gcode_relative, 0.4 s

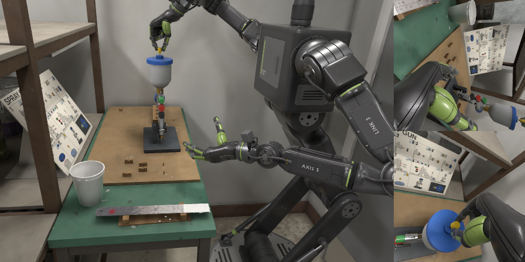R 447 -226 383, 2 3 -100, 87 -49 0, 4, tips 15 34 124, 16 60 125, 7 46 63, -10 43 56, -22 41 51. L 335 105 177, 37 -89 28, -76 -11 64, 96, tips 15 13 123, 21 -106 124, 4 -107 125, -13 -107 122, -28 -104 102. Base. Camera 488 898 534, -16 -90 -40, -99 15 4

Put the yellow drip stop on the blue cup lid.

T1 G91 G1 X-0.3 Y-0.5 Z-3.5 A0.0 B0.0 C0.0 S0.0
